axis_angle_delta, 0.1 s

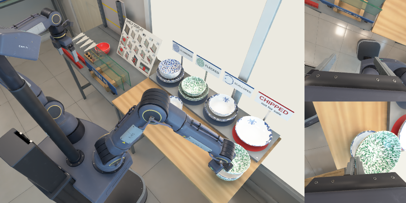R 298 -615 155, 20 -7 -98, 92 -34 21, 5. L 330 307 383, 0 0 -100, 0 -100 0, 110. Base. Camera -150 -604 1084, 50 38 -78, 56 -83 -5

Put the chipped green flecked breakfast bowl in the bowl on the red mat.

right position: 1.1 -0.1 0.1; rotation: -0.58 -0.69 -0.43 1.2; gripper: 0.0
left position: 0.0 0.0 0.0; rotation: -0.62 -0.78 -0.04 0.1
base: 0.0 0.0 0.0
